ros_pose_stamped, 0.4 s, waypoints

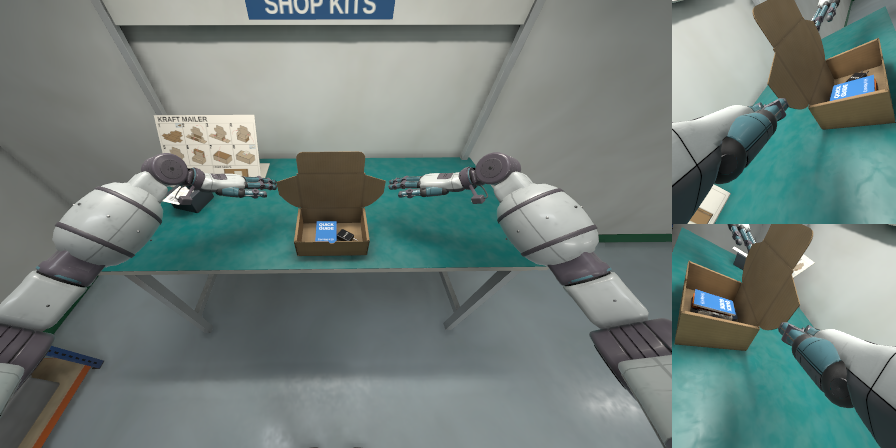R 760 -297 912, 9 11 -99, 60 79 14, 35, tips 73 128 92, 38 177 119, 6 190 126. L 755 318 914, 10 -10 -99, -61 78 -14, 35, tips 72 -128 91, 38 -177 119, 6 -189 126. Base. Head 0 48. Camera 187 0 1457, 67 0 -74, 0 -100 0
right_pose: {position: {x: 0.7597, y: -0.2969, z: 0.9119}, orientation: {x: 0.320, y: 0.945, z: 0.067, w: 0.026}}
right_gripper: {position: 0.0354}
right_thumb: {thumb_x: 0.0734, thumb_y: 0.1277, thumb_z: 0.0919}
right_index: {index_x: 0.0377, index_y: 0.1772, index_z: 0.1190}
right_middle: {middle_x: 0.0060, middle_y: 0.1897, middle_z: 0.1257}
left_pose: {position: {x: 0.7555, y: 0.3175, z: 0.9138}, orientation: {x: -0.326, y: 0.943, z: -0.065, w: 0.028}}
left_gripper: {position: 0.0347}
left_thumb: {thumb_x: 0.0723, thumb_y: -0.1283, thumb_z: 0.0914}
left_index: {index_x: 0.0375, index_y: -0.1774, index_z: 0.1195}
left_middle: {middle_x: 0.0062, middle_y: -0.1894, middle_z: 0.1259}
base: {forward: 0.0000, left: 0.0000, turn_left: 0.000}
head: {pan: 0.000, tilt: 0.836}

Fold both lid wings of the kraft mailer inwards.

right_pose: {position: {x: 0.7798, y: -0.2766, z: 0.9131}, orientation: {x: 0.255, y: 0.964, z: 0.068, w: 0.021}}
right_gripper: {position: 0.0355}
right_thumb: {thumb_x: 0.0724, thumb_y: 0.1277, thumb_z: 0.0919}
right_middle: {middle_x: 0.0061, middle_y: 0.1892, middle_z: 0.1261}
left_pose: {position: {x: 0.7740, y: 0.3014, z: 0.9149}, orientation: {x: -0.258, y: 0.963, z: -0.067, w: 0.024}}
left_thumb: {thumb_x: 0.0721, thumb_y: -0.1284, thumb_z: 0.0913}
left_index: {index_x: 0.0376, index_y: -0.1775, index_z: 0.1193}
left_middle: {middle_x: 0.0061, middle_y: -0.1895, middle_z: 0.1258}
base: {forward: 0.0001, left: 0.0000, turn_left: 0.000}
head: {pan: 0.000, tilt: 0.834}
